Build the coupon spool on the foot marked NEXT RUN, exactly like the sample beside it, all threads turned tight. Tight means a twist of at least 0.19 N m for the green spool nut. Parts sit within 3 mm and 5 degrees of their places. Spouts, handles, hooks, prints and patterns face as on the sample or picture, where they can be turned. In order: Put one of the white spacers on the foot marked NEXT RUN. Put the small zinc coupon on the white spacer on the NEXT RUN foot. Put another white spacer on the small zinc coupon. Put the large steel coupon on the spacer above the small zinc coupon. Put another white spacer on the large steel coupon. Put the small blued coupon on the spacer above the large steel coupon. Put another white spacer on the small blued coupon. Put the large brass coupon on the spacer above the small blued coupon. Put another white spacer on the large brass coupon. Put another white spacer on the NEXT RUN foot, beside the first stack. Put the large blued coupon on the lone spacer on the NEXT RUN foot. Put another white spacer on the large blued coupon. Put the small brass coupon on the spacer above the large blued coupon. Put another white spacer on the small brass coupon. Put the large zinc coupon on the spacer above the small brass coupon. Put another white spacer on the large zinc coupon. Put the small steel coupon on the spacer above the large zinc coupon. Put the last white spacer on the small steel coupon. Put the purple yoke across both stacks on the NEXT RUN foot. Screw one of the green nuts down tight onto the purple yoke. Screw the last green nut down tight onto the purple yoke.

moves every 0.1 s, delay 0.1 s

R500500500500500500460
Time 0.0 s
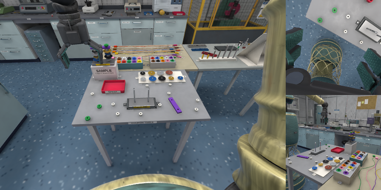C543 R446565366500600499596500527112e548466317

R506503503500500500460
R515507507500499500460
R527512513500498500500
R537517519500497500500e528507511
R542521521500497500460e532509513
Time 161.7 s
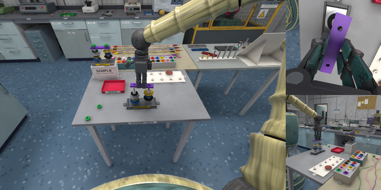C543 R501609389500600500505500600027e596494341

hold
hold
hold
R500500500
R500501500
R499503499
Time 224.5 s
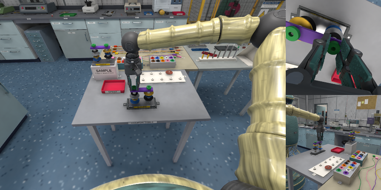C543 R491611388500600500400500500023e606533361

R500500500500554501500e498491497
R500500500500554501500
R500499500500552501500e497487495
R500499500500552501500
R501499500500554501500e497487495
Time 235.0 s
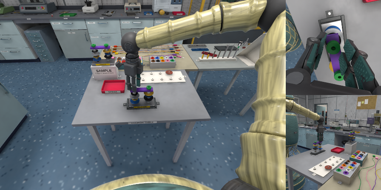C543 R491612388500600500533500594038e601519356

R500500499501447500500
R500500499501447499500e505515505
R499500500500447499500
R499500500500447500500e506515504
R500500500500447500500
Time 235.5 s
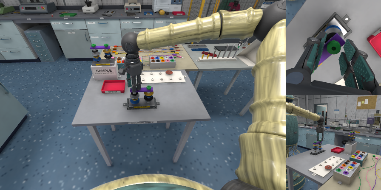C543 R491612388500600500439500579038e604527359

R501500499500447500500e504514504
R499499500500447500500
R499501500501447500500e503514504
R500500500501448499500
R500500499500447499500e503512503
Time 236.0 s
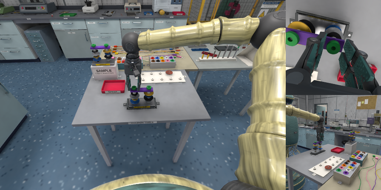C543 R491612388499600500400500493038e607534361

R499499499500446500500
R500500500500447500500e503512503
R500500500500454500500
R499500500500473500500
hold
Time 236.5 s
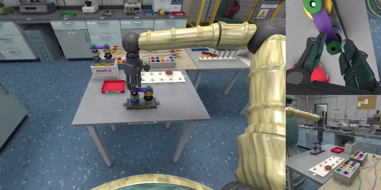C543 R491612388499600500444499417038e608539362

hold
R500500500
hold
R500501500
R500501500500500500482
hold
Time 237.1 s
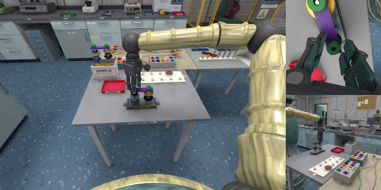C543 R491612388499600500447499415038e608540362

hold
hold
R500500500500507500500e500501500
R500500500500526500493
R500500500500544500504e499493498
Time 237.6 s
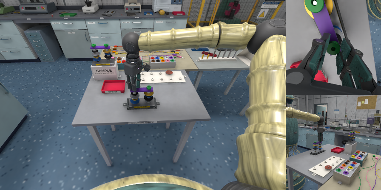C543 R491612388499600500440499420025e608540362

R500500500500553500500
R500500500500554500500e498489497
R501500500500553500500e499491497
R501500500500552500500
R501500500500553501500e499488496
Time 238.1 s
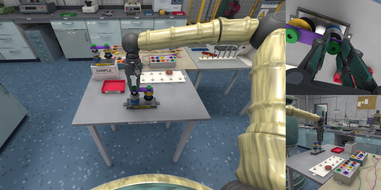C543 R491612388500600500400500504024e607534361

R501500500500553501500
R501500500500554501500e498489496
R501500500500554501500
R501500500500554501500e498489496
R501500500500553501500
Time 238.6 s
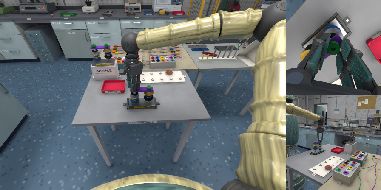C543 R491612388501600500449500586024e604527359

R501500500500553501500e497487495
R501500500500553500500e497487495
R501500499500553500500
R501500499500553500500e495484494
R501500499500552500500
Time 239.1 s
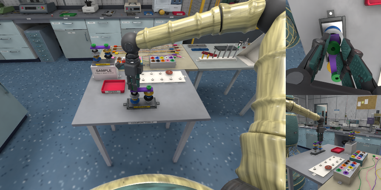C543 R491612388501600500544500590024e601520357

R501500499500553501500e494484493
R501500499500554501500
R501500499500553501500e492483493
R501500499500553501500
R500500499500555501500e490481491
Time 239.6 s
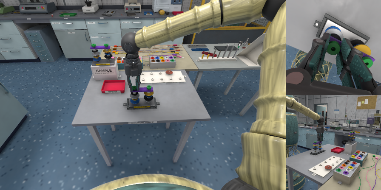C543 R491612388501600500599499513024e597511353

R500500499500556501500
R500500499500555501500e488479489
R500500499500555501500
R500500499500556501500e484476487
R500500499500549501513
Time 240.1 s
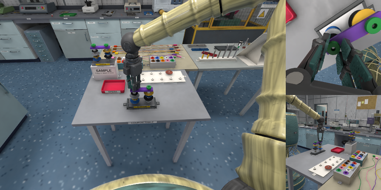C543 R491612388501600499562499422024e589499348

R500500499501528501500
R500500499501509501500
hold
R500499500500493500500e505505503
R499500500500472500500
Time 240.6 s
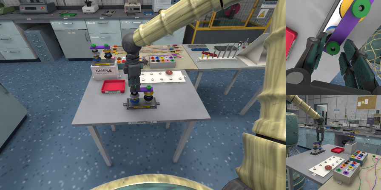C543 R491612388500600500531500405038e585493344

R500500500500453500500e518523513
R500500500500446499500e519526514
R500500500500445499500
R499500500500444500500e515524511
R499500500500445500500e515524511
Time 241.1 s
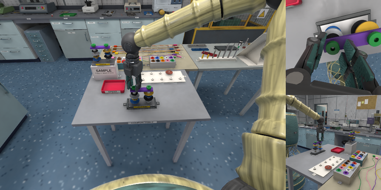C543 R491612388500600499593499465038e592503350

R501500500500446500500
R500500500501447500500e511519508
R499500499501447500500
R500500499500447499500e508519508
R500500500500447499500
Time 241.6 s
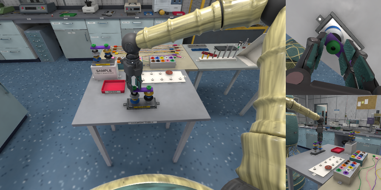C543 R491612388500600500580500560038e599514354

R500501500500447500500e507518506
R499500499500447500500e508518506
R500500499500447500500
R500500500501448500500e505513504
R499500500501448500500e505516505
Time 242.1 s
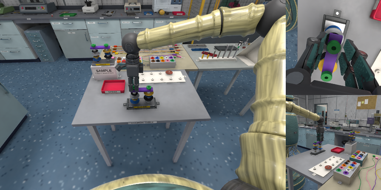C543 R491612388500600500493500600038e603523358

R499500500500447499500
R500500500500447499500e504513504
R500500499500447500500
R500500499500447500500e505515504
R500500500501448500500
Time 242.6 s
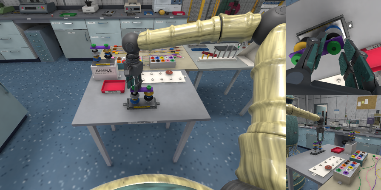C543 R491612388500600500413500550038e605530360

R499500500501447500500e503512503
R500499500500447499500
R500500500500447499500e503511503
R499500500500447500500e504512503
R500500499500447500500e503513503
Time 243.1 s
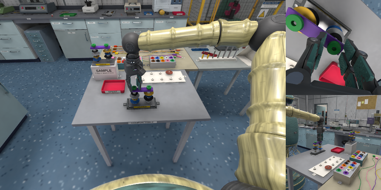C543 R491612388500600500411500454038e607536361

R500500500500454500500
R499500500500473500500
hold
hold
R500500499500500500483
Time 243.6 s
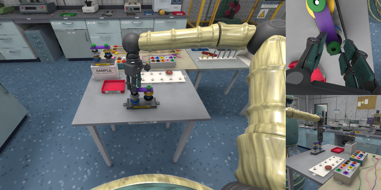C543 R491612388499600500447499415038e608540362

hold
hold
R500500500500500500494
R500500500500501500500
R500500500500516500500e499499500
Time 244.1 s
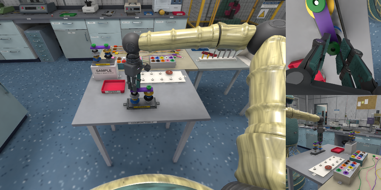C543 R491612388499600499447499415024e608540362

R500500500500537500500
R500500501500550500500e498491498
R500500501500553500500
R500500501500553500500e498489497
R500500501500553500500e499490497
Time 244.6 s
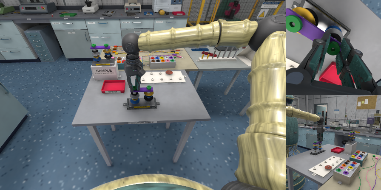C543 R491612388500600500403500475024e607537362

R501500501500553501500
R501500501500554501500e498488496
R501500501500554500500e498490497
R501500501500554500500
R501500500500554500500e497488496
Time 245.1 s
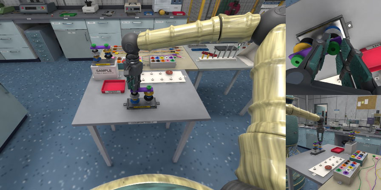C543 R491612388500600500426500567024e605531360

R502500500500554500500
R502500500500553500500e496486496
R502500500500554500500
R502500500499553500500e495485495
R502500499499553500500e494487495
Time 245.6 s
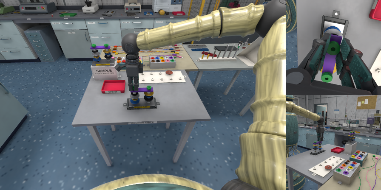C543 R491613388500600500516500599023e603523358

R501500499500553500500
R501500499500554500500e492483494
R501500499499553500500
R501500499499553500500e492484494
R501500499499553500500
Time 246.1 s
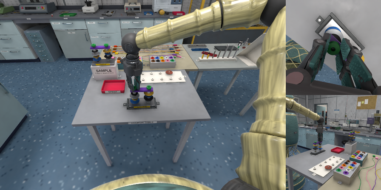C543 R491612388500600500591500541023e599515355

R501500499499554500500e490481492
R500500499499555500500
R500500499499556501500e488479490
R500500499500556501500e487479489
R500500499500556501500e485477488
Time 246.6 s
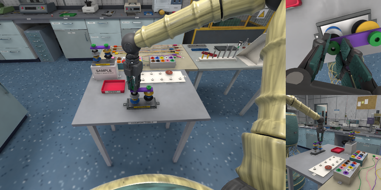C543 R491612388500600500583500444023e593504350

R500500499500556500514e482475487
R500500499500539500500
R500500499500517500500
R500499500
hold
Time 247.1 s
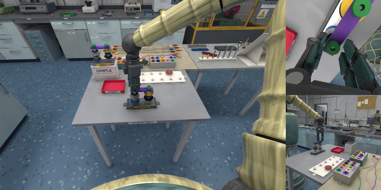C543 R491613388500600500530500405037e586494345

hold
R499500500500499500500
R500500500500483500500
R500500500500461500500e515519510
R500500500500448500500e520526513
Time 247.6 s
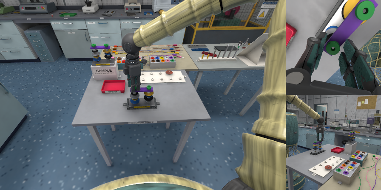C543 R491612388500600500547500412037e587495346

R500500500500445500500e518525513
R500499500501444499500e515524512
R499499499501445499500
R500501499500445500500e512521509
R500500500500446500500e512522509
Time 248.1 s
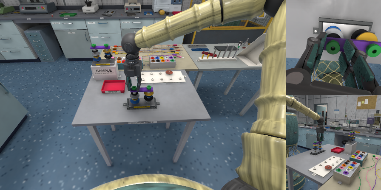C543 R491612388500600500600500494037e595508352

R500500501500447499500
R499500500500446499500e508518507
R499500499500447500500
R501501499500447500500e509518506
R500500500500447500500e508517506
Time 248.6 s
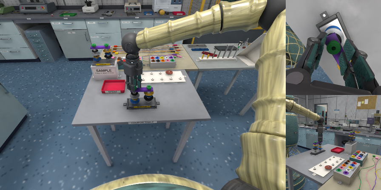C543 R491612388500600500559500581037e601518356

R500500500500447499500e506517506
R499500500501447500500
R499500500501447500500e505514504
R500500499500447500500
R500500500500447499500e505513504
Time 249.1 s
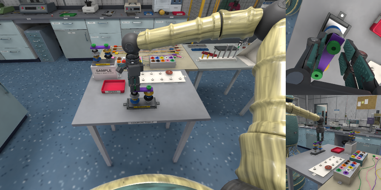C543 R491612388500600500464500593037e604526359

R500499500500447499500
R499500499500447500500e504514504
R499500499500448500500
R500501500501447500500e504514504
R500500500501446500500
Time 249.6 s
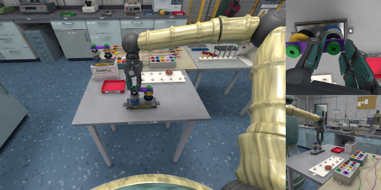C543 R491612388500600500402500522037e606533360

R500500500500447500500e503512503
R500500500500447499500
R500500500500447499500e502512503
R499499499500447500500
R499500500500462500500
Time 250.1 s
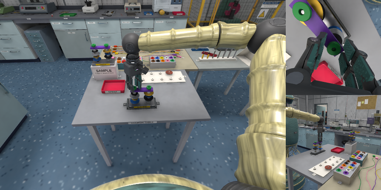C543 R491612388500600500428500430037e607539362

R500500500
R500500499500497500500
hold
hold
R499500500500500500483
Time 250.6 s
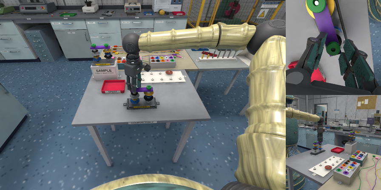C543 R491612388500600500447499415037e608540362

hold
hold
R500499500
hold
hold
hold
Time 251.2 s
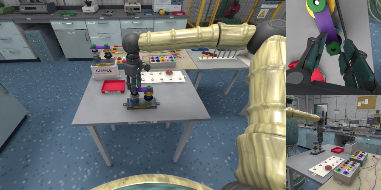C543 R491612388500600500447499415031e608540362

hold
R500500500500501500500
R500500500500516500495e500501500
R500500500500537500500
R500500500500541500500e499495499
R500500500500498500500
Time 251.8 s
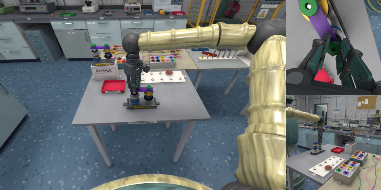C543 R491612388500600500427500431024e607539362

hold
R500500499
hold
hold
R500500499500519500490
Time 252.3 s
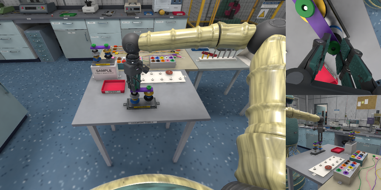C543 R491612388499600500428499431023e608539362

R500500499500537500500e498493498
R500500499499529500500
R501500499499511500500
hold
hold
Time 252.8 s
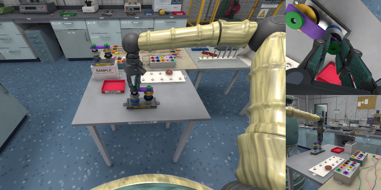C543 R491612388499600500409500459022e607537362

hold
hold
R500500499500501499518
R501498499
R501492499500501499500
R500483499
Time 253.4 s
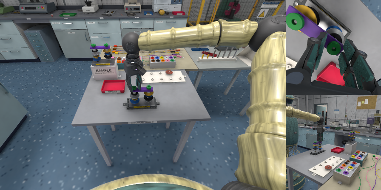C543 R491612388500600500408500460041e607537361

R499471500e499489496
R499462500e500487495
R499462500e500485494
R499468499e499486495
R500477499e499491496
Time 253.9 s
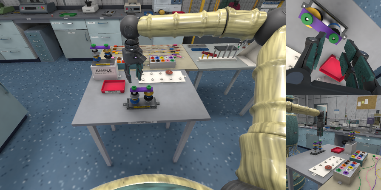C543 R491595388500600500408500460040e607531359

R500485500e499495498
R500493500
hold
hold
hold
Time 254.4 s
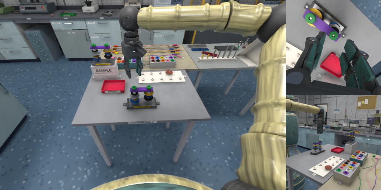C543 R491589388500600500408500460040e607528358

hold
hold
hold
hold
hold
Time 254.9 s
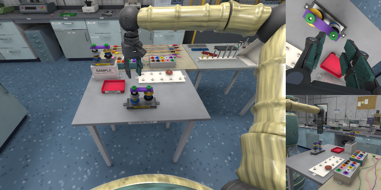C543 R491590388500600500408500460040e607528358

done
